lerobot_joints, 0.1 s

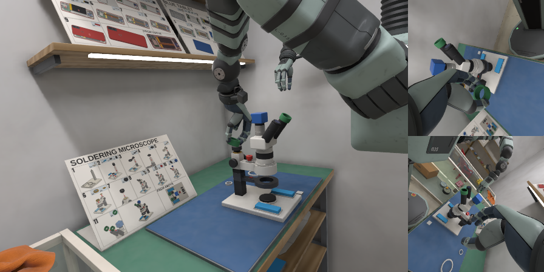R joints 159 56 46 103 60 -60 -113, 397 -243 413, -1 0 -100, 9 100 0, 38, tips 13 14 105, 20 64 105, 5 64 105, -8 34 55. L joints 147 42 47 127 38 -24 -110, 405 141 286, 34 21 -92, 19 94 28, 28, tips 13 -19 104, 21 -60 105, 6 -60 105, -8 -36 47. Torso joints 782. Base. Camera 41 677 420, 65 -74 -18, -76 -65 -11
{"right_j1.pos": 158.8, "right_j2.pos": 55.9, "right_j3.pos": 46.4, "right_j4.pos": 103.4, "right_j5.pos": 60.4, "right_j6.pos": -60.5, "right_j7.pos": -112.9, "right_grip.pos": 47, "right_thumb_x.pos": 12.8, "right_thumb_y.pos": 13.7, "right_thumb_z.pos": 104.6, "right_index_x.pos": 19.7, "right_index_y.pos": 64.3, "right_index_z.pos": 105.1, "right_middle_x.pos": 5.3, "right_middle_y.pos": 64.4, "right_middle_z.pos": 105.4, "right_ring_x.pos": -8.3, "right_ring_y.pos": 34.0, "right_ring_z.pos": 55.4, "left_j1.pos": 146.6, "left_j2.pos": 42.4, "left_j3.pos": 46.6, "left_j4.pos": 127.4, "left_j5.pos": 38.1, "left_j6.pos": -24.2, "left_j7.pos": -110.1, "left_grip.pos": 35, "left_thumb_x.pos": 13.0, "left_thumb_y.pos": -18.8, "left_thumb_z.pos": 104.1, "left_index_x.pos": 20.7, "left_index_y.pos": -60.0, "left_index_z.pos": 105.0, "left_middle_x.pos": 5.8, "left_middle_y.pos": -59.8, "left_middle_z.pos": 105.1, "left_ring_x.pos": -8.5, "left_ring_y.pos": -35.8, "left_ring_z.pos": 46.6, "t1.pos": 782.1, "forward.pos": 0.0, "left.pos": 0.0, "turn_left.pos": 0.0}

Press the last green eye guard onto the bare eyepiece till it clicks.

{"right_j1.pos": 158.7, "right_j2.pos": 56.0, "right_j3.pos": 46.4, "right_j4.pos": 103.4, "right_j5.pos": 60.3, "right_j6.pos": -60.4, "right_j7.pos": -112.9, "right_grip.pos": 47, "right_thumb_x.pos": 12.7, "right_thumb_y.pos": 12.9, "right_thumb_z.pos": 104.6, "right_index_x.pos": 19.8, "right_index_y.pos": 64.2, "right_index_z.pos": 105.1, "right_middle_x.pos": 5.3, "right_middle_y.pos": 64.4, "right_middle_z.pos": 105.3, "right_ring_x.pos": -8.3, "right_ring_y.pos": 34.1, "right_ring_z.pos": 55.2, "left_j1.pos": 151.2, "left_j2.pos": 40.1, "left_j3.pos": 52.3, "left_j4.pos": 132.3, "left_j5.pos": 37.6, "left_j6.pos": -27.3, "left_j7.pos": -108.3, "left_grip.pos": 17, "left_thumb_x.pos": 14.7, "left_thumb_y.pos": -38.4, "left_thumb_z.pos": 98.6, "left_index_x.pos": 19.1, "left_index_y.pos": -48.8, "left_index_z.pos": 102.2, "left_middle_x.pos": 5.3, "left_middle_y.pos": -48.5, "left_middle_z.pos": 101.2, "left_ring_x.pos": -8.4, "left_ring_y.pos": -35.3, "left_ring_z.pos": 47.0, "t1.pos": 782.4, "forward.pos": 0.0, "left.pos": 0.0, "turn_left.pos": 0.0}
